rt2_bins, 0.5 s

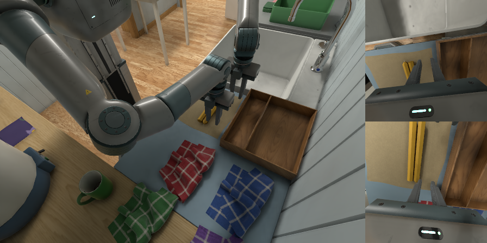R 531 -8 52, -1 0 -100, 100 -4 -1, 30. L 561 168 52, 0 -1 -100, 100 -4 0, 30. Base. Camera 713 -423 669, -38 46 -81, 85 52 -11

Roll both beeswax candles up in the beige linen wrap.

0 140 130 114 128 128 128 195 130 125 113 128 128 128 195 128 128 128
